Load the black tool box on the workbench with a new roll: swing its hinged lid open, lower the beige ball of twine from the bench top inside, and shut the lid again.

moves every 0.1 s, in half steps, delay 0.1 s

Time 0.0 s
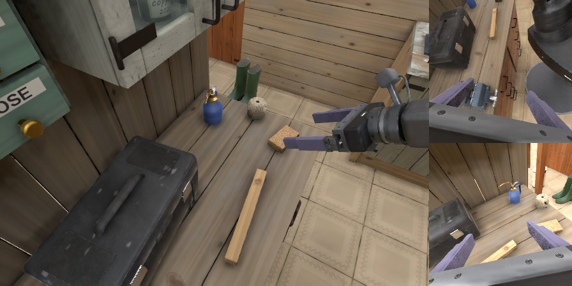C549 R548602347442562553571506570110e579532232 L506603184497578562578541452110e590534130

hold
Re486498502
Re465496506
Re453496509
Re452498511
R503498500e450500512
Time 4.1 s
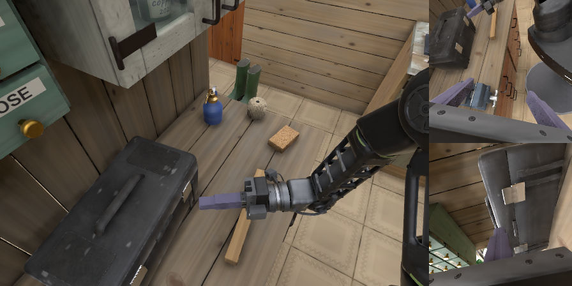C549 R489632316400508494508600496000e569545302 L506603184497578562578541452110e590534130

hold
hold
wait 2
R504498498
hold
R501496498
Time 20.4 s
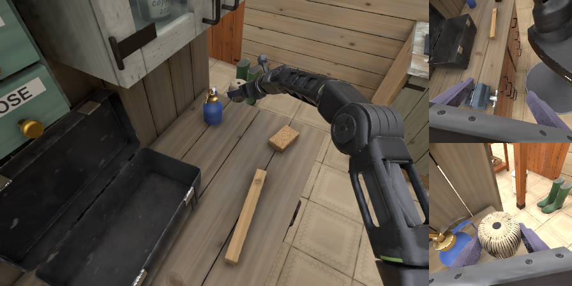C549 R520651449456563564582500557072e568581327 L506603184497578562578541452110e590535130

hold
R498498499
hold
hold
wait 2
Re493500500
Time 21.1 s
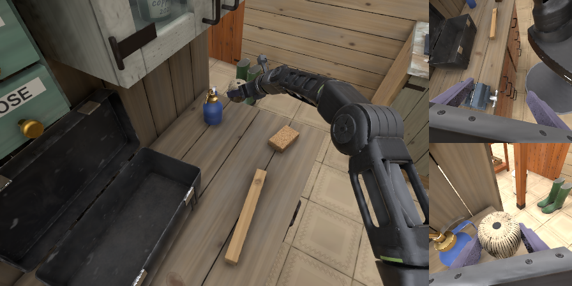C549 R520652449456563564582500557072e568581327 L506603184497578562578541452110e590535130

Re481498498
Re477498497
Re475498496
Re474500498
Re472502497
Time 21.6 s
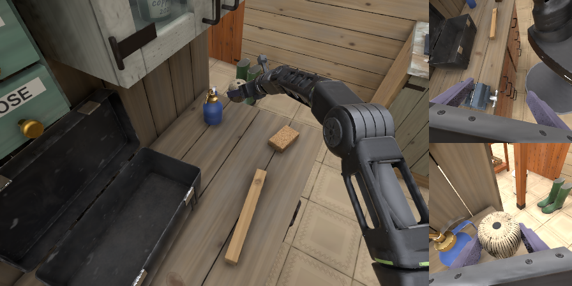C549 R520651449455563564582500557072e562581326 L506603184497578562578541452110e590534130

Re472504497
Re472506497
Re472506497
Re472508497
Re472510497
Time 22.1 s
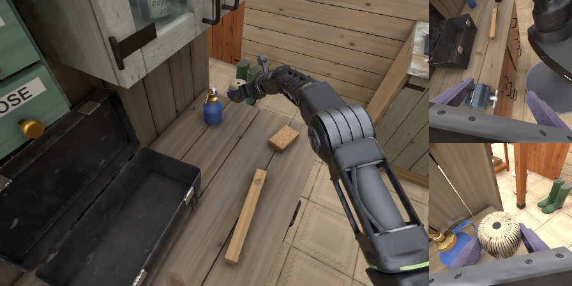C549 R520651449455563563582500557072e555582325 L506603184497578562578541452110e590534130

Re472514497
Re472516497
Re472518497
Re472520497
Re472522497
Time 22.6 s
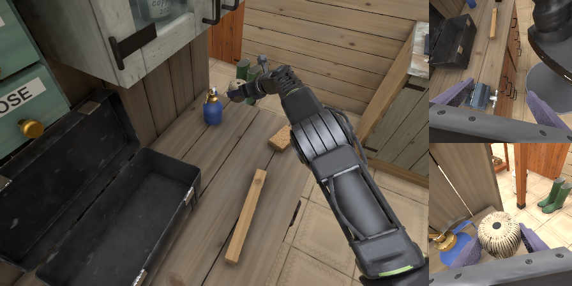C549 R520652449456563563582500557072e547586324 L506603184497578562578541452110e590534130

Re474524495
R502490497e476518495
R507466488e480488487
R509438474
R508420460500498500500
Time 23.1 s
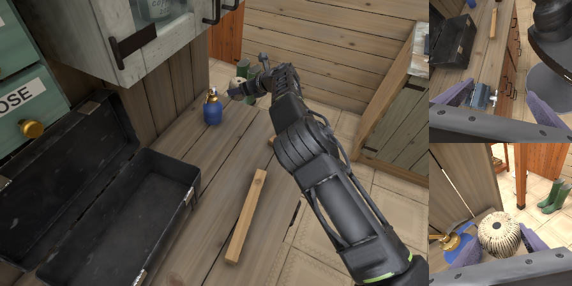C549 R520645446455563564582500557072e540584320 L506603184497579562578541452110e590534130

R501418446498494499500
R493426430498490496500
R485438418496490495500e485422443
R477452412495490496500e489426436
R469464406495488496500e498426433
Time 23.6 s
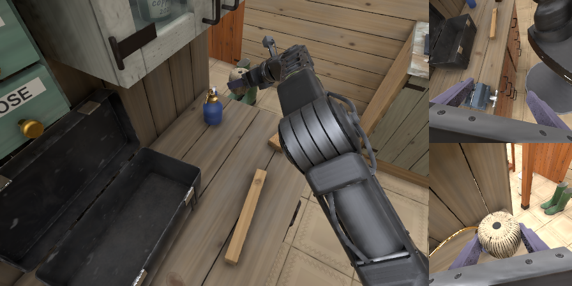C549 R516625424452565559577499564072e537561305 L506603184497578562578541452110e590534130

R464476402495488496500e508428433
R460484401495488496500e520434435
R457490402496488495500e530440437
R456496403496486495500e536446442
R453500406495486496500e538456451
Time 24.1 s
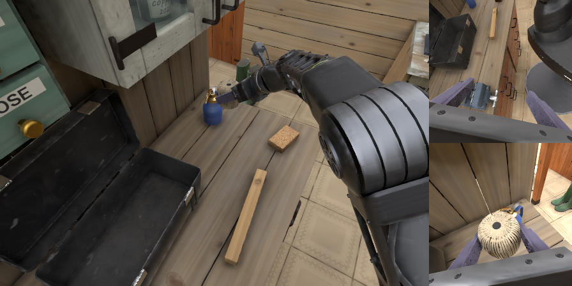C549 R506622401449568552570498571072e543543287 L506603184497578562578540452110e590534130

R451502410495488496500e522468451
R448504407496488495500e494480445
R445504408498486496500e472490438
R442500408498486496500e464496435
R441500410497488498500e466500436
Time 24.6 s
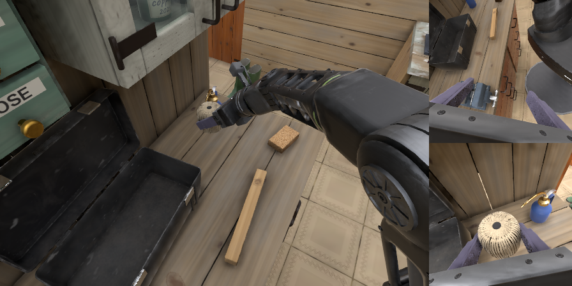C549 R491624376445571544561499579072e541538271 L505603184497579562578540452110e590534130

R440500414497488498500
R439502416496488495500
R437502417496488495500
R436502419497488498500
R435502420497488498500
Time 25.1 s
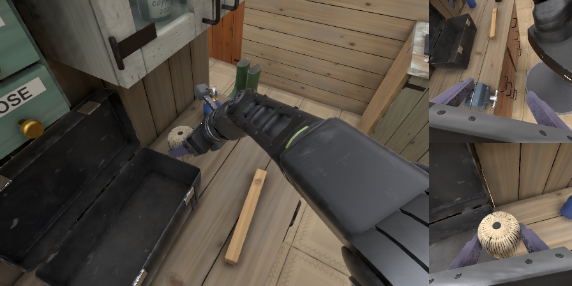C549 R473625352444575535552499585072e534539254 L505603184497578562578541452110e590534130

R431506422497490498500e493506462
R429508425498492499500e493506470
R428508430498492499500e484512468
R427514434e476520469
R425522440e470526470
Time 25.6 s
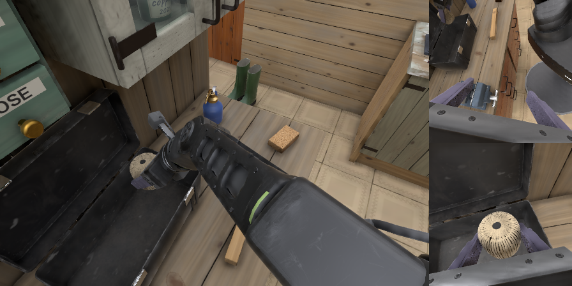C549 R452628332443577530546499589072e530543244 L505603184497578562578541452110e590534130

R425534450e465532481
R429550461e459536491
R441568475e457538507
R455580486e455538519
R471586495e458538526
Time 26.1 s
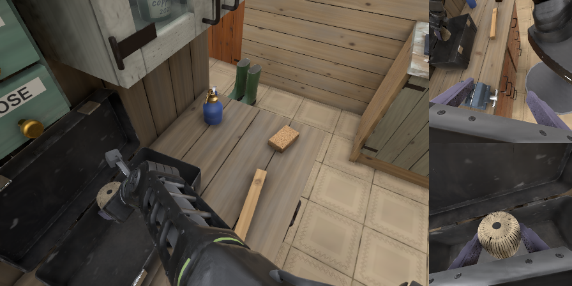C549 R434645323443577530546500589072e518553243 L505603184497578562578541452110e590534130

R483586502e461538525
R494574505e467538520
R499560502e473536509
R502542501e479528504
R502528501e486520502
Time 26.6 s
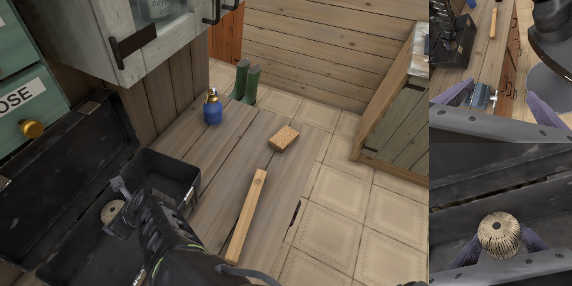C549 R431664323443576530546500589072e510563247 L506603184497578562578541452110e590534130

R502514501e492512501
hold
hold
hold
R502498501500500500523
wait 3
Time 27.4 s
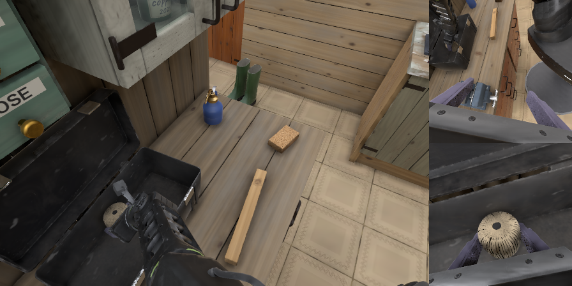C549 R431667323443576530546500589072e509564247 L505603184497578562578541452110e590534130

hold
hold
hold
hold
R503488500
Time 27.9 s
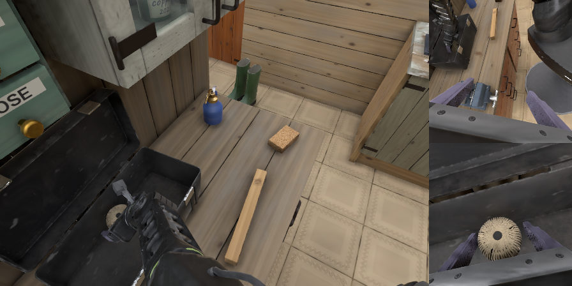C549 R431666323443576530546500589095e509564247 L505603184497578562578541452110e590534130

R503468500
R504448498
R506432499e529464495
R508420496e532462487
R512410494497500500500e538460483
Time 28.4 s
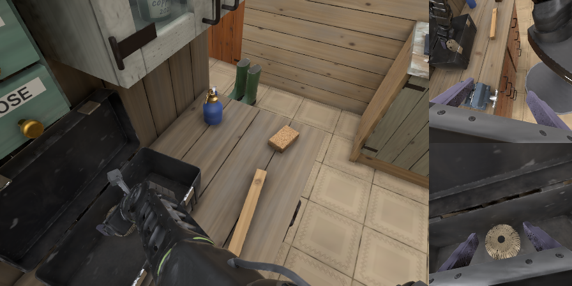C549 R432649322442576529546500589095e516555246 L505603184497578562578541452110e590534130

R513416493491502506500e539462492
R514436491479506514500e539462512
R513450493473508519500
R512454494473508519500
R512458494473508519460
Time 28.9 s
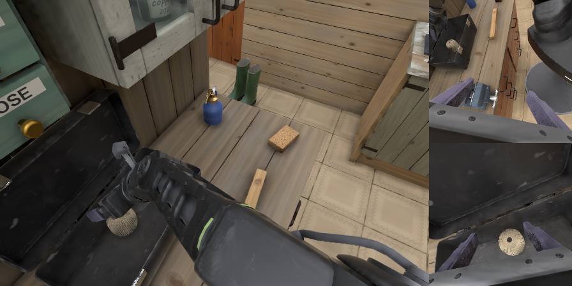C549 R435634321434573519549522584095e527544250 L506603184497578562578541452110e590534130

R510458493471508521460
R513458493471508521460
R512458494473508519460
R511460496473508519460
R511460496470508520464e533486530
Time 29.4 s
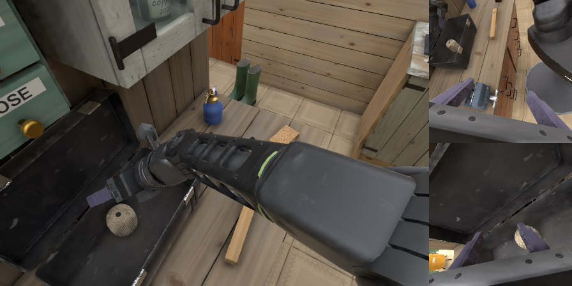C549 R438622319421561505548556568059e539537260 L506603184497578562578541452110e590534130

R512460497471508518500
R510460497473508519500
R508458499471508521500
R507458500471508521500
R507458500473508519500
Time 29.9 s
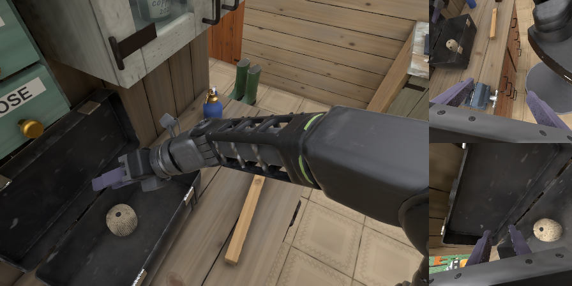C549 R440611319411545497539580545037e548534267 L505603184497578562578541452110e590534130

R506456502473508519500
R505456504471508521500
R505456506471508521500
R501454508473508519500
R497452508473508519500
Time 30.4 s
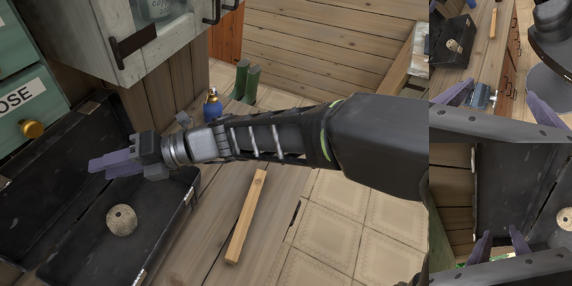C549 R440599321404527495525595518037e552533271 L506603184497578562578541452110e590534130

R490454510473508522500
R481458515473508522500
R474466521477506517500
R473478519484504511500
R478486513491504506500
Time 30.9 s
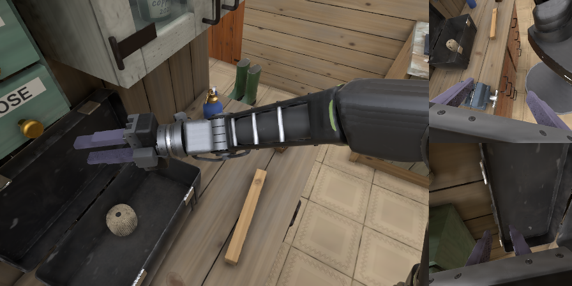C549 R434590325401510497511599496037e562538288 L506603184497578562578541452110e590534130

R489494504
hold
hold
hold
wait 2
R504498498
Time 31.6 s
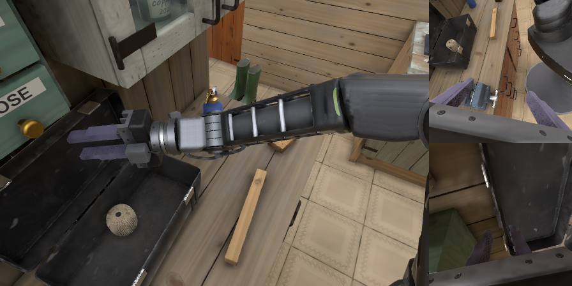C549 R433590326401510498511599496037e564539292 L506603184497578562578541452110e590534130

R506498499
hold
hold
hold
R479498511501500506497e518538562
R453500522503500510494e517570603
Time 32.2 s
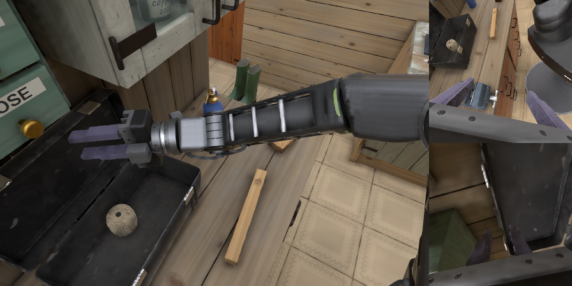C549 R431590327400509498509600496037e566542297 L506603184497578562578541452110e590534130

R447508527501500508500e495572586
R449506524502500504490e479558557
R459504517
R473500512
R488498506
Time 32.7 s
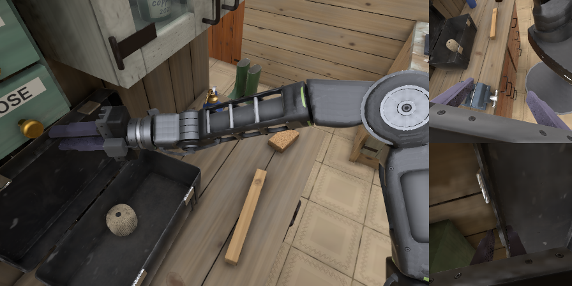C549 R418592333400505497505600497027e562557313 L505603184497578562578541452110e590534130

hold
hold
R503496500500500500483
hold
hold
hold
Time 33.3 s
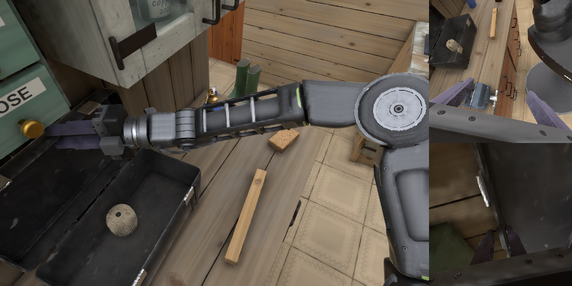C549 R417592333400505497505600497021e561558313 L505603184497578562578541452110e590534130

hold
R502496497
R505496496
R517494491502500507497
R531494486504500511500
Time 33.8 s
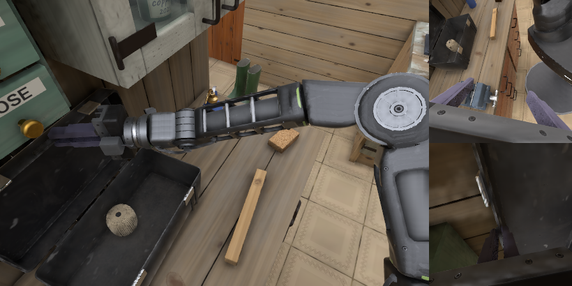C549 R418592333400505497505600498012e562557313 L505603184497578562578541452110e590534130

R547496478504500508500
R556498472502500504500e522460464
R560504470e518454456
R560510470e514458455
R560514470e508460453
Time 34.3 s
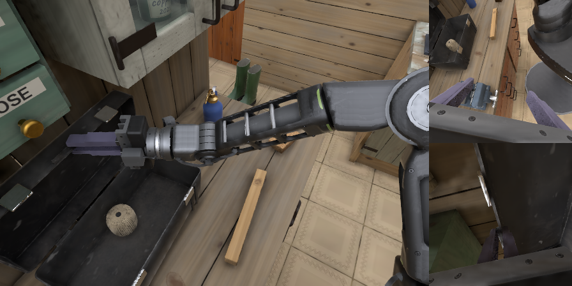C549 R431593327400499498499600500012e568547303 L505603184497578562578540452110e590534130

R560518470e499462449
R557524471498498499500e489466449
R555528471498498499510e481474453
R552532474500498503505e496490482
R549536475500498503522
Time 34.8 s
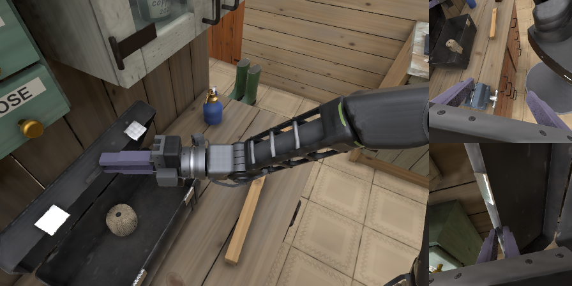C549 R449600319400497499497600501014e567539292 L506603184497578562578541452110e590534130

R545538477496498495500e481488475
R540540480492498487539e429472421
R536538479490498480500e405474390
R530534480488498476540e428484400
R525528484488498473533e465488428
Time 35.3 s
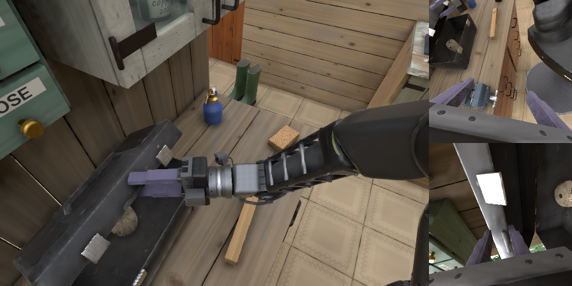C549 R459611314400508498509600496043e551535273 L505603184497578562578541452110e590535130

R521530489488500473538e486492449
R519534492486500472500e491496466
R515540494486500472534e490500477
R510540497487500475500
R507538498488500476500
